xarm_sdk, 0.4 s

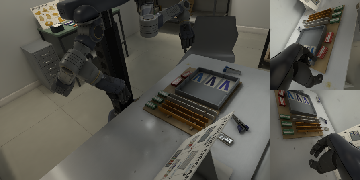R 416 -372 929, 0 0 -100, 70 71 0, 11, tips 15 33 124, 24 59 125, 7 60 125, -10 40 66, -21 39 59. L 360 200 881, 0 -1 -100, -70 71 -1, 24, tips 15 -20 124, 15 -75 126, 6 -43 75, -10 -40 66, -21 -39 60. Base. Camera 894 -675 1397, -61 50 -61, 72 68 -16
right.set_servo_cartesian([416.3, -371.9, 928.7, -179.7, -0.1, 135.6])
right.set_gripper_position(101)
right.move_thumb(15.2, 33.1, 124.1)
right.move_index(23.6, 59.2, 125.4)
right.move_middle(6.5, 59.9, 125.0)
right.move_ring(-9.7, 40.1, 65.7)
right.move_little(-21.1, 39.1, 59.2)
left.set_servo_cartesian([360.3, 200.5, 880.9, -179.6, -0.1, -135.2])
left.set_gripper_position(214)
left.move_thumb(15.0, -19.9, 124.0)
left.move_index(15.3, -74.7, 125.6)
left.move_middle(6.1, -43.4, 74.7)
left.move_ring(-9.9, -40.1, 66.3)
left.move_little(-20.9, -39.3, 59.6)
base.move(0.0, 0.0, 0.0)

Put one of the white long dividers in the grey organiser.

right.set_servo_cartesian([466.6, -292.7, 904.4, -179.9, -0.1, 148.4])
right.move_thumb(15.2, 32.9, 124.5)
right.move_index(23.9, 60.1, 125.9)
right.move_middle(6.5, 60.0, 125.6)
right.move_ring(-9.7, 40.2, 65.4)
right.move_little(-20.8, 39.1, 59.2)
left.set_servo_cartesian([359.8, 199.2, 882.0, -180.0, 0.1, -135.2])
left.set_gripper_position(210)
left.move_thumb(15.2, -19.7, 124.0)
left.move_index(14.7, -74.5, 124.9)
left.move_middle(6.0, -42.8, 74.3)
left.move_ring(-10.0, -40.1, 66.5)
left.move_little(-21.2, -38.9, 60.0)
base.move(0.0, 0.2, 0.0)
